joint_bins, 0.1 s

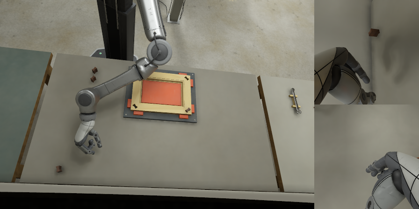R joints 38 23 -35 131 -12 -59 140, 608 -10 558, 44 88 17, 89 -45 2, 104, tips 9 -10 133, 25 112 135, 7 113 135, -11 113 131. L joints 34 51 -58 84 1 -60 37, 712 466 78, 13 67 -73, -98 20 0, 11, tips 15 -32 134, 16 -70 135, 7 -47 80, -11 -43 71. Torso joints 885. Base. Camera 772 671 955, -40 -9 -91, -49 86 14

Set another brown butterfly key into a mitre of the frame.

128 128 128 128 128 128 128 255 128 128 128 128 128 128 128 128 128 128 128 128 136 125 122 118 131 143 122 26 128 128 128 128 128 128 128 128 128 128 128 128 128 128 128 128
